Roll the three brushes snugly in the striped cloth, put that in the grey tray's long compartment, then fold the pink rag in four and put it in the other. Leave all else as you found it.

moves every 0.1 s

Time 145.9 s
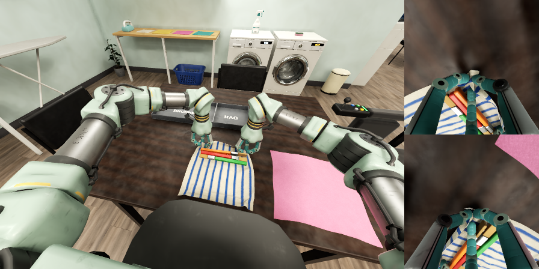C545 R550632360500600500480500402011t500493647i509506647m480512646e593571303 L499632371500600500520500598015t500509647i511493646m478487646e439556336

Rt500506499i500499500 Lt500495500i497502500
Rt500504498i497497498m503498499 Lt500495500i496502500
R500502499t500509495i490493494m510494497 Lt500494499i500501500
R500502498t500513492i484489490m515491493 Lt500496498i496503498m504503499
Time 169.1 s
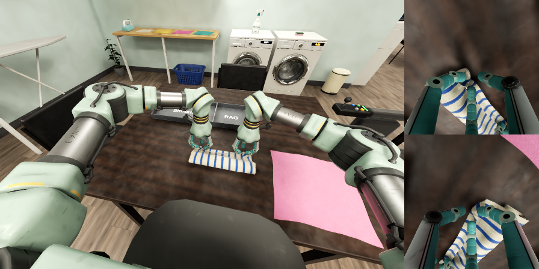C545 R546629357500600500481500402028t500477647i519511646m481511646e592569304 L498629364500600500520500598028t500523647i519489646m481489646e435554335

Lm499499501
Lt500499500
hold
R500498499 L500497499
R500491500 L500490500
R501482500 L500482500
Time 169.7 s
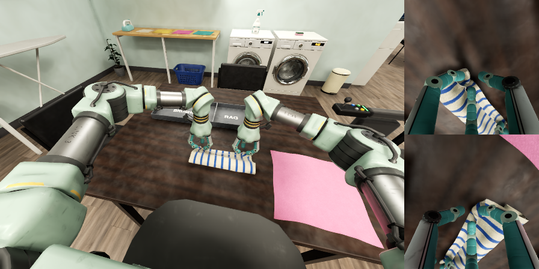C545 R546628357500600500481500402030t500477647i520511646m481511647e592568303 L498628364500600500520500598030t500523647i520489647m480488647e435554335

R501474501 L499475500
R500470500 L495472498500499500500t500504500i503498500m496498500
R500466501 L486475493500495500500t500513500i511494500m489494500
R501463500t500496500i504502500m496503500 L476479487500490500500t500520500i517490500m482490500
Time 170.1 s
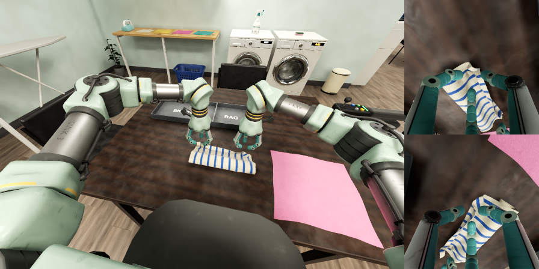C545 R546618357500600500481500402030t500477647i520511646m480511647e592563304 L496620364500600500517500598046t500532647i526485647m473485647e433549335

R504457496t500492500i507504500m493504500 L460486479500485501500t500524500i522487500m478488500
R510455489 L448490471500480500500t500517500m484491500
R525463475 L437494465500477500500
R540476461500501500500m498501500 L432496461500475500500
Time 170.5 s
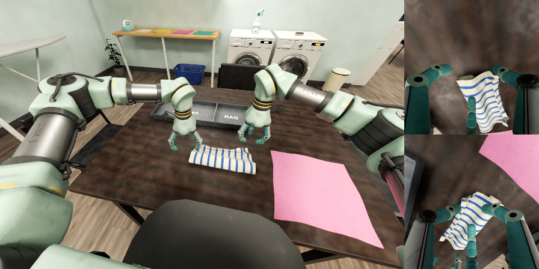C545 R550606353500600500481500402045t500469647i526515646m474515647e596554303 L480617355501600500496500600087t500552647i545474647m455475647e417547331

R554487450 L429496460500474500500
R560493444 L429496459499473501500t500501500
R561495442e559504449 L429496460499473501500
R560496443 L431497460499474501500
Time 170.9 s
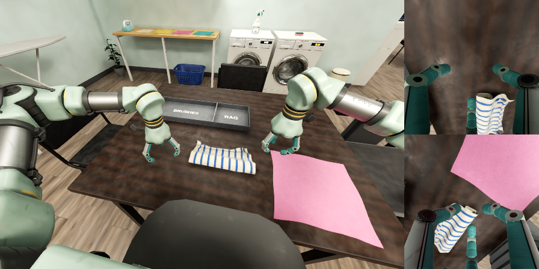C545 R568604337500600501480501402046t500469647i527515646m473515647e616553289 L457616343500600500467500594089t500553647i545474647m455474647e394548319

R554496448 L436498464500477500500
R548496455 L445498468500480500500
R536497465 L458498475500484500500
R526497475 L470498482499489501500
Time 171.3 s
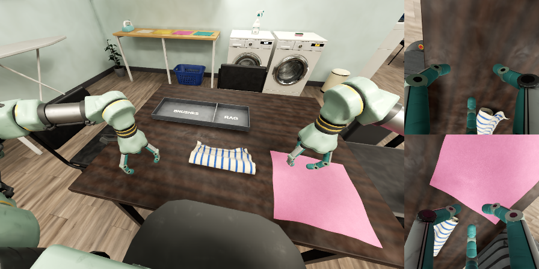C545 R583603323500600501480501402046t500469647i527515646m473515647e630554273 L440616334501600501447500585089t500553647i545474647m455474647e377550304

R515498485 L483499490499493501500
L492499495
R503499497
L499499499500500500500
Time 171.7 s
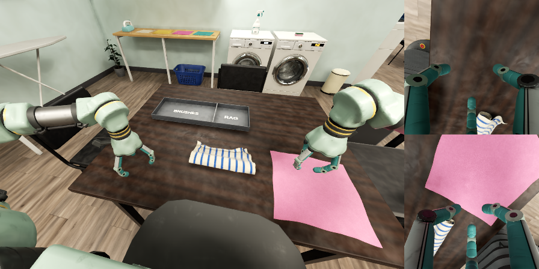C545 R586603321500600500480500402046t500469647i527515646m473515647e632554268 L436616332500600500443500582089t500553647i545474647m455474647e374551300

hold
hold
B500500496
B498501485
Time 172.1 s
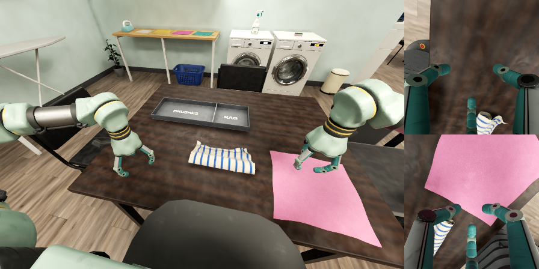C545 R586603321500600500480500402046t500469647i527515646m473515647e632554269 L436617332500600500444500583089t500553647i545474647m455474647e374551300

B497503468
B495505451
B494506439
B493506431
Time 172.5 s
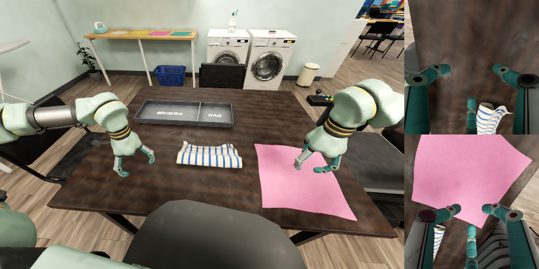C545 R586603320500600500480500402046t500469647i527515646m473515647e631554272 L436617332500600500444500583089t500553647i545474647m455474647e372551297

B493506428
B493506430
B494506437
B495505448
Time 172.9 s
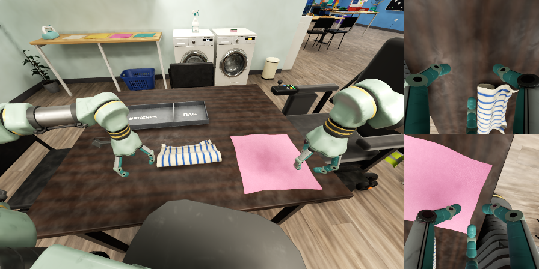C545 R586603321500600500480500402046t500469647i527515646m473515647e631554271 L436616332500600500444500583089t500553647i545474647m455474647e373551298

B497503462
B498501479
B499501489
B499502483
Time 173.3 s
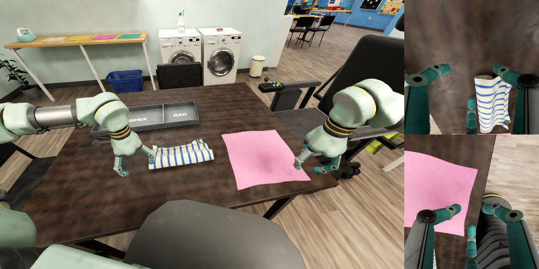C545 R586603321500600500480500402046t500469647i527515646m473515647e632554269 L436616332500600500444500583089t500553647i545474647m455474647e374551300

B499504466
B499506449
B499507438
B499508431
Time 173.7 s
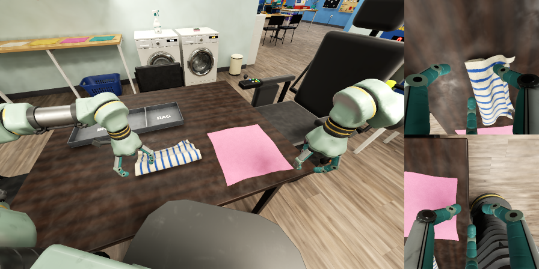C545 R586603321500600500480500402046t500469647i527515646m473515647e631554271 L436617332500600500444500583089t500553647i545474647m455474647e372551297

B498508428
B498507431
B498506439
B499505453
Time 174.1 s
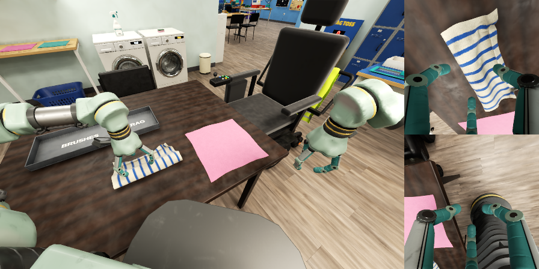C545 R586603321500600500480500402046t500469647i527515646m473515647e632554271 L436616332500600500444500583089t500553647i545474647m455474647e373551298

B499504469
B500502486
hold
hold
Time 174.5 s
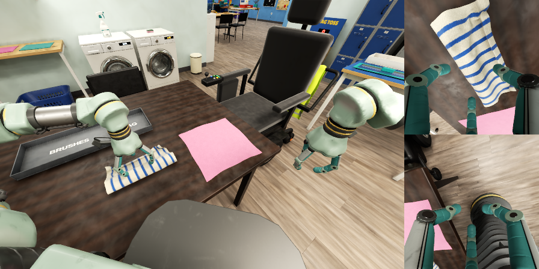C545 R586603321500600500480500402046t500469647i527515646m473515647e632554268 L436617332500600500444500583089t500553647i545474647m455474647e374551300

hold
hold
L504506498500501500500
L508514497500502500500
L510521496
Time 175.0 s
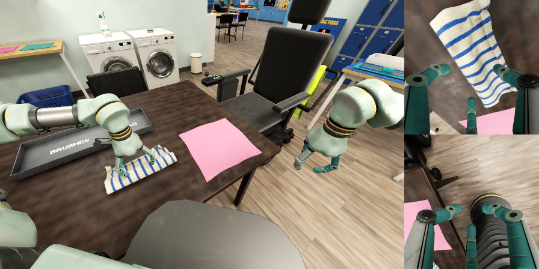C545 R586603321500600500480500402046t500469647i527515646m473515647e632554268 L437618332500600500444500583089t500553647i545474647m455474647e374551301

L509523497501502500500
L506524497
L503523498
L501522499
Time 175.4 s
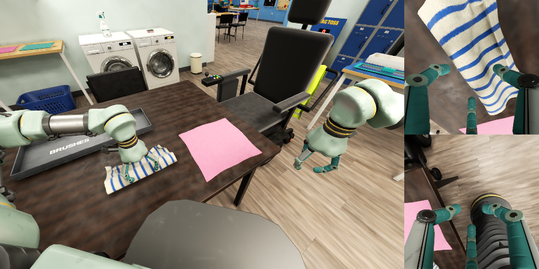C545 R586603321500600500480500402046t500469647i527515646m473515647e632554268 L440626331500600500446500584089t500553647i545474647m455474647e376555303

L500519499
L500513499500500500500
hold
hold
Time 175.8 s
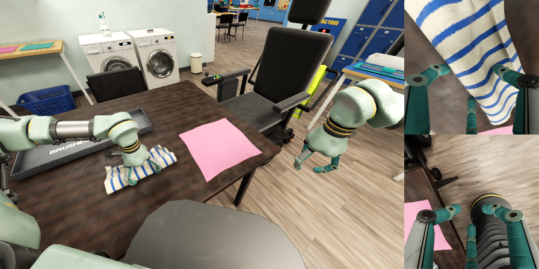C545 R586603321500600500480500402046t500469647i527515646m473515647e632554268 L440631331500600500446500584089t500553647i545474647m455474647e377557304

hold
Lt500496500i496502500m503502500
Lt500488500i490506500m510505500
Lt500488500i490506500m510505500
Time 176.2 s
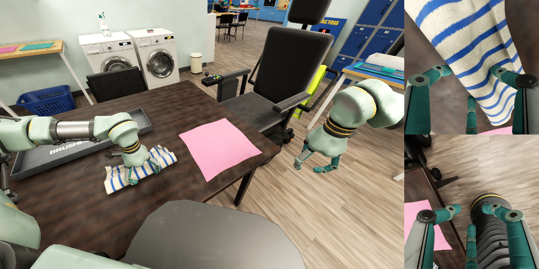C545 R586603321500600500480500402046t500469647i527515646m473515647e632554268 L440631331500600500446500584075t500545647i540477647m460477647e377557304

Lt500488500i490506500m510506500
Lt500488500i490506500m511506500
Lt500487500i489506500m511506500
Lt500487500i489506500m511507500
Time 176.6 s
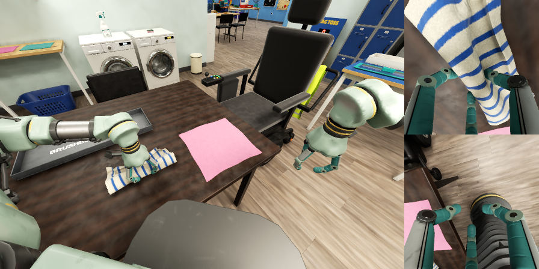C545 R586603321500600500480500402046t500469647i527515646m473515647e632554268 L440631331500600500446500584050t500533648i529482647m472482647e376557304

Lt500494499i489507499m510507499
Lt500491497i493506497m507506497
Lt500484495i487511494m513510494
Lt500479493i484513492m517512491
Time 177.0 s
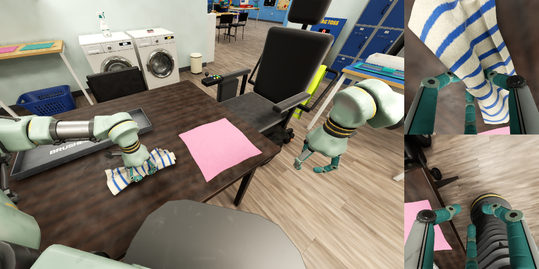C545 R586603321500600500480500402046t500469647i527515646m473515647e632554268 L440631331500600500446500584039t500532648i520483646m482484645e376557304

Lm514512493
L500500499
L500500500i492512495m506512496
Lt500481494i495510497m503511498
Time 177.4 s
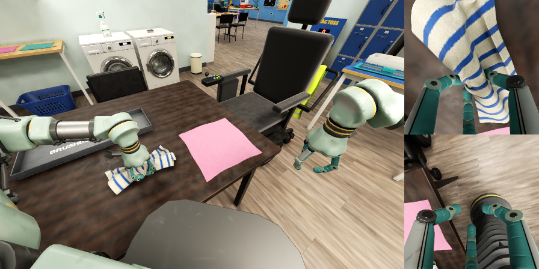C545 R586603321500600500480500402046t500469647i527515646m473515647e632554268 L440632331500600500446500584034t500533648i514484644m488484643e376557304

L500500500t500483495i498509498m500509499
hold
Lm501510498
Lt500482494i497510497
Lt500481494i495511496m503511497
Lt500480493i494512495m505512496
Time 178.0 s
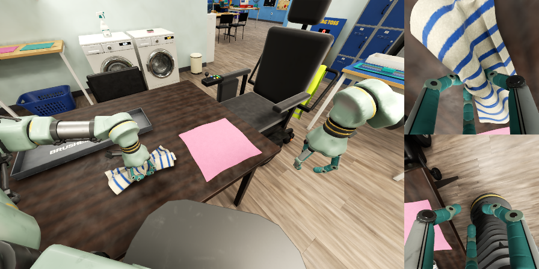C545 R586603321500600500480500402046t500469647i527515646m473515647e632554268 L440632331500600500446500584034t500533648i515483644m488484644e377558304

L500500500t500479493i493512495
hold
Lm505512496
hold
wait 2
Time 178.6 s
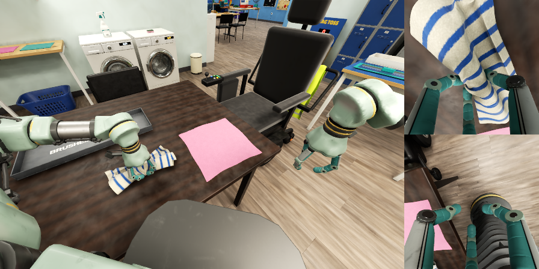C545 R586603321500600500480500402046t500469647i527515646m473515647e632554268 L440632331500600500446500584033t500532648i514484644m489484643e377558304

L499500499
hold
hold
hold
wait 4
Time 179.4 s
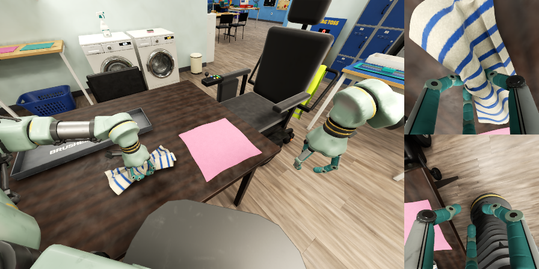C545 R586603321500600500480500402046t500469647i527515646m473515647e632554268 L439632331500600500446500584032t500532648i513484644m489484643e376558304

hold
hold
hold
hold
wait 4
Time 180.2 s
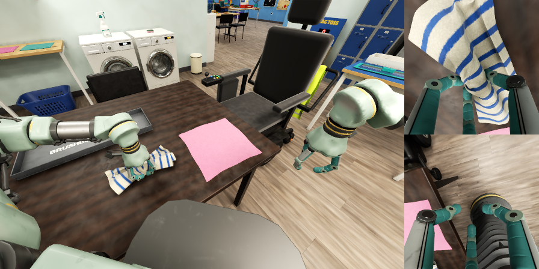C545 R586603321500600500480500402046t500469647i527515646m473515647e632554268 L439632331500600500446500584032t500532648i513484643m489484643e376558304

hold
hold
hold
hold
